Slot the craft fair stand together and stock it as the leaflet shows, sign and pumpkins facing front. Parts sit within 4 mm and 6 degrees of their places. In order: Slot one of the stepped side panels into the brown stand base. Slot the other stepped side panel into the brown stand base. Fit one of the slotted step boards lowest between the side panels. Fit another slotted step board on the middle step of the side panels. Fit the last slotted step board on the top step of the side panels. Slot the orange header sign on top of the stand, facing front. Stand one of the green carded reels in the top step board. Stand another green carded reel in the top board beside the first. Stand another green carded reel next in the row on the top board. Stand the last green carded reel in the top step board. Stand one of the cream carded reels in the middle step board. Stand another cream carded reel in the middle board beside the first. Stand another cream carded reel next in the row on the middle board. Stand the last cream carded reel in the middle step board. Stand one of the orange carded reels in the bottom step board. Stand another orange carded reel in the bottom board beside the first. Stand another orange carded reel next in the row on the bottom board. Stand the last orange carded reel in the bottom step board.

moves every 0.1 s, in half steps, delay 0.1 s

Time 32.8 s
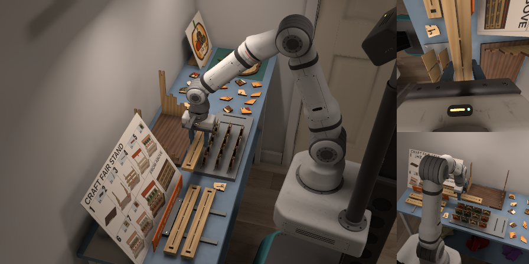C541 R497780559501600500404500528041e563662537

R460520608
R459528604
R458536600
R461546589
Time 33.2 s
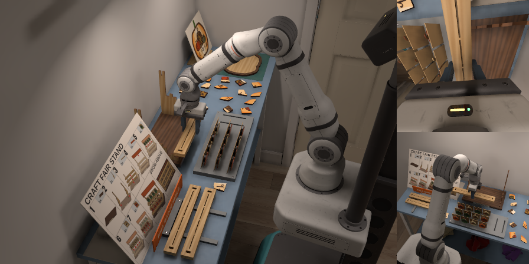C541 R490784578501600500404501528041e556667546

R466554576
R477550550
R487542528
R495530510
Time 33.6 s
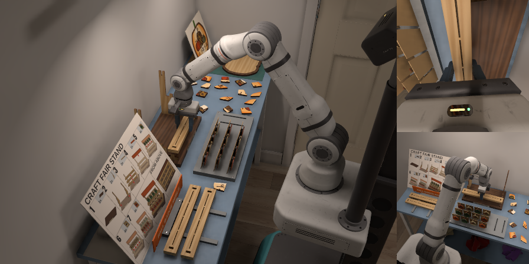C541 R484794592501600500404501528041e545678557

R497520503
R500510500
hold
hold
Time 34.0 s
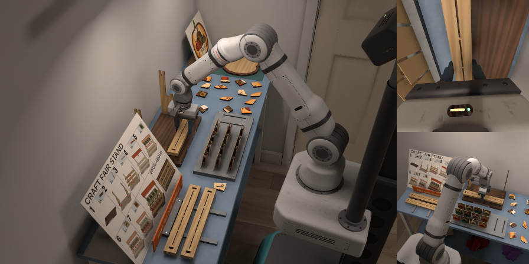C541 R484797592501600500404500528041e544679558

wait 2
R496500501
R493502501501500499500
hold
R497502500
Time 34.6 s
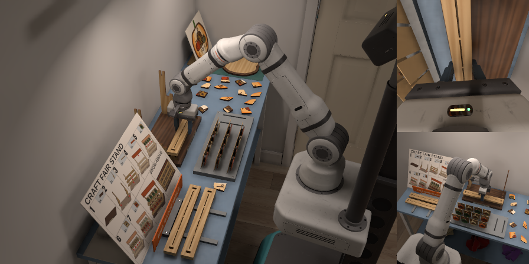C541 R483798592501600501404501528041e543680558

R500502500
hold
R500502500
R500502500
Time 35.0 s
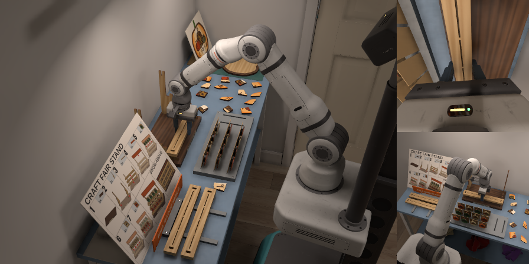C541 R482798592501600501404501528041e543680558

R500504500
R500504500
R500504500
R501506501
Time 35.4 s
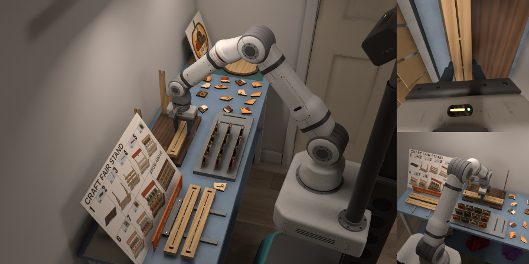C541 R482799592501600501404501528041e542681558

R501506501
R501508499
R501508499
R501508499
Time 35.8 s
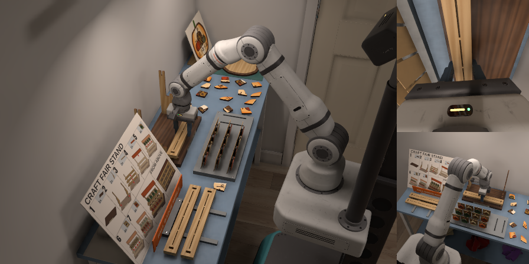C541 R482801593501600501404501528041e542681558

R500506500
hold
hold
R500500500
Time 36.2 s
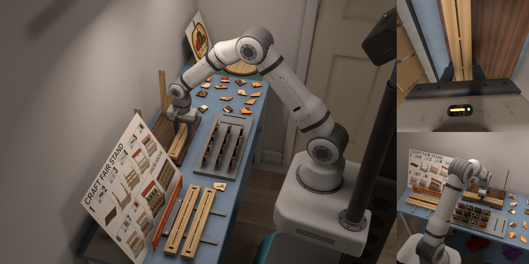C541 R482802592501600501404501528041e541682559

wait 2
R504500499
R509500498
R511500498
R516500497
R517500495
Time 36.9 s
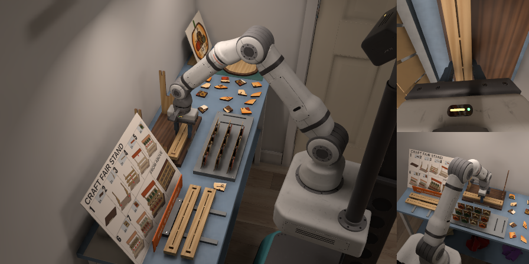C541 R483802592500600501404500528041e542681558

R517500495
R519500494
R517500495
R510500496
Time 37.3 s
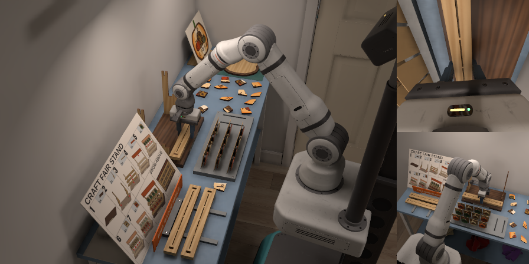C541 R486802592500600501404500528041e544680558

R503500497
R500500500
R500500500
hold
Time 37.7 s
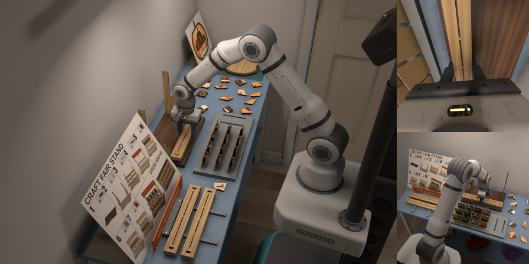C541 R486802591501600501404501528041e543680558

hold
R500500500500500500517
hold
hold
hold
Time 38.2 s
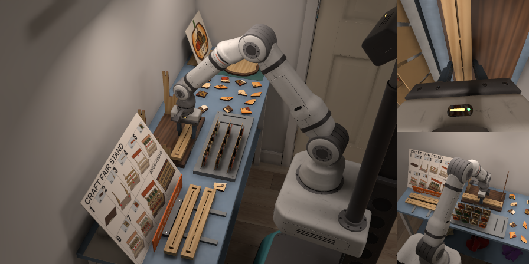C541 R486802591501600501404501528056e543680558

hold
hold
R500492500
R500478500
R500458497500500500488
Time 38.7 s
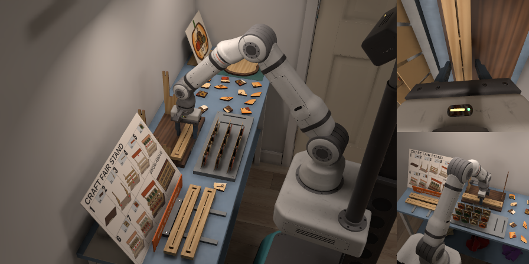C541 R486800591501600501404501528058e544679558

R500442492
R503438470
R508446440
R510460413
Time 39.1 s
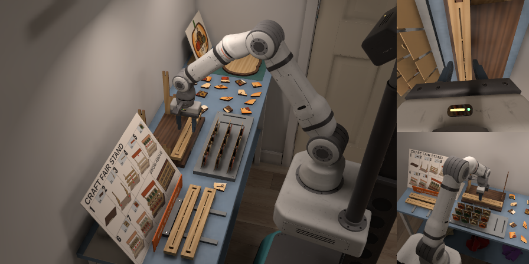C541 R487789585501600501404501528046e550673552

R511474396
R513486389
R513494386
R515498387
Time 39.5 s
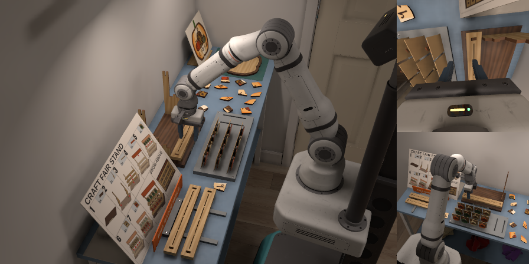C541 R489785563501600501404501528046e555667540

R515502387
R516506386499500501500
R513508386
R515512387
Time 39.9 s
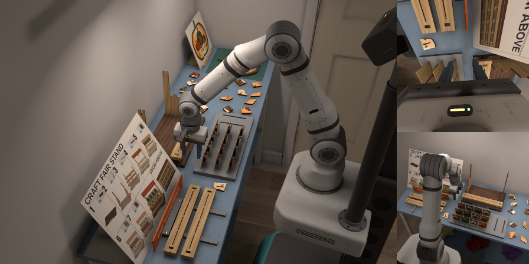C541 R492786540500600501404500528046e558664530

R513514389
R515514387
R515516387
R515520387
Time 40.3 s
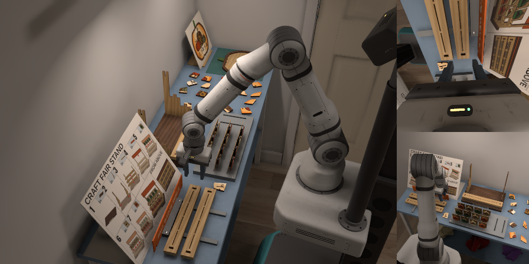C541 R495789520500600501404500528046e558664523

R513526389
R511528393
R511532401
R508534423
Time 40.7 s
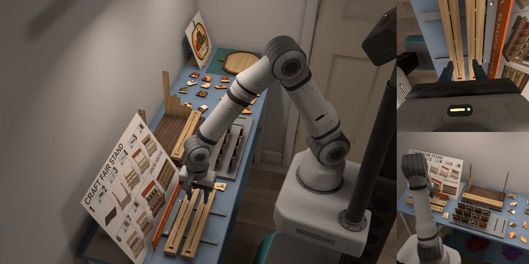C541 R497795495500600501404500528046e555666511

R506534449
R503528473
R501520489
R500512497
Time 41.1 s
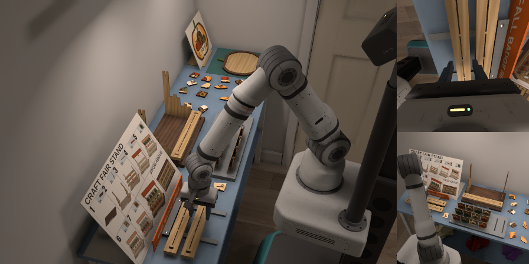C541 R498801488500600501404500528046e551669506

hold
hold
hold
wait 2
R501514499
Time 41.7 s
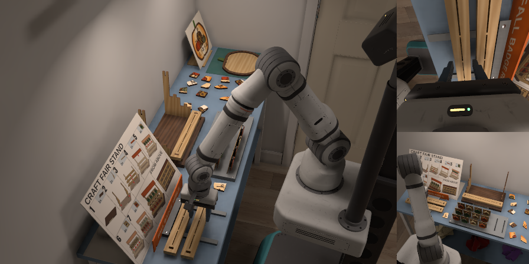C541 R498802488500600501404500528046e551670506

R501528499501500501500
R500534500
R500530500
R500518500
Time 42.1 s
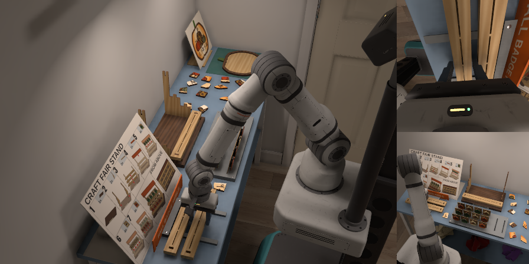C541 R498808488500600501404499528046e547673504

hold
R500500500
R500500500500500500460
R500500500500500500460
R500500500500500500460
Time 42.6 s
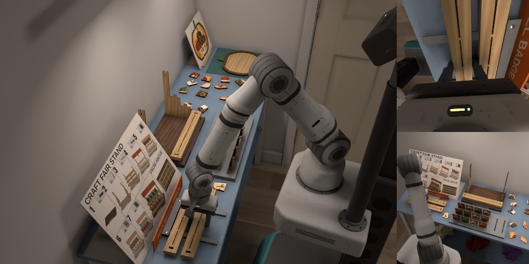C541 R498808488500600501404499528046e546673504

hold
R500500500500500500490
R500500500500500500490
R500500500500500500490
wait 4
R500486500
R501468501
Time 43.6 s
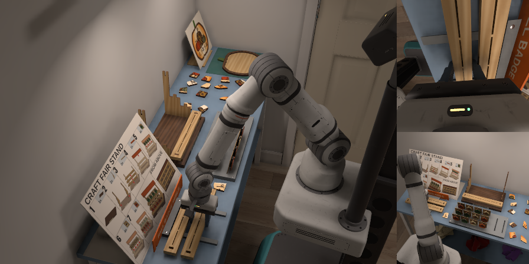C541 R498808488500600501404499528041e547673504

R501440507
R500420518
R501414543
R501420567
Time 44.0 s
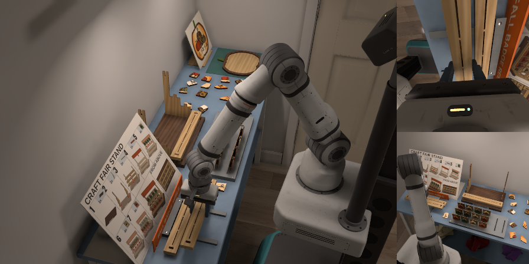C541 R498793492500600501404499528041e556666510

R498432585
R496442595
R493454600
R490460603
